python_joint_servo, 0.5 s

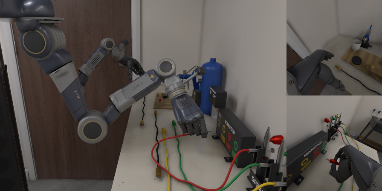R joints 26 30 -14 92 -32 -100 89, 499 -445 856, 36 -10 -93, -27 -96 0, 2, tips 18 35 105, 18 58 107, 7 45 63, -10 43 56, -22 42 51. L joints 7 27 -1 108 8 -90 35, 550 200 918, 22 -42 -88, -88 -47 0, 96, tips 15 12 123, 21 -106 124, 4 -106 125, -13 -107 122, -28 -104 102. Torso joints 523. Base. Camera 79 -946 1179, 39 87 -29, 91 -41 0
right.servo_j([0.460, 0.519, -0.252, 1.608, -0.552, -1.753, 1.549])
right.gripper.move(0.002)
right.move_thumb(0.018, 0.035, 0.105)
right.move_index(0.018, 0.058, 0.107)
right.move_middle(0.007, 0.045, 0.063)
right.move_ring(-0.010, 0.043, 0.056)
right.move_little(-0.022, 0.042, 0.051)
left.servo_j([0.123, 0.477, -0.014, 1.881, 0.137, -1.574, 0.606])
left.gripper.move(0.096)
left.move_thumb(0.015, 0.012, 0.123)
left.move_index(0.021, -0.106, 0.124)
left.move_middle(0.004, -0.106, 0.125)
left.move_ring(-0.013, -0.107, 0.122)
left.move_little(-0.028, -0.104, 0.102)
torso.move(0.523)
base.move(0.000, 0.000, 0.000)

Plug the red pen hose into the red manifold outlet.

right.servo_j([0.407, 0.634, -0.234, 1.383, -0.611, -1.814, 1.762])
right.gripper.move(0.000)
right.move_thumb(0.020, 0.048, 0.098)
right.move_index(0.021, 0.044, 0.098)
right.move_ring(-0.010, 0.043, 0.055)
right.move_little(-0.021, 0.041, 0.051)
left.servo_j([0.123, 0.477, -0.014, 1.883, 0.137, -1.575, 0.606])
